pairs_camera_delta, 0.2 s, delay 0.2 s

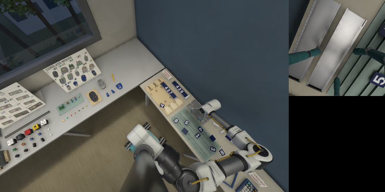R 512 175 1135, 0 36 93, -81 54 -21, 87, tips 0 -50 199, 43 25 199, -43 25 199. Base. Camera 1145, -1 -36 -93

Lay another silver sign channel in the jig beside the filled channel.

position x=-2 y=+5 z=+10 rotation rx=-0.1 ry=+0.1 rz=-1.0 grip=+1 thumb thumb_x=+0 thumb_y=+0 thumb_z=+0 index index_x=+0 index_y=+0 index_z=+0 middle middle_x=+1 middle_y=+0 middle_z=+0 | base forward=+0 left=+0 turn_left=+0.0
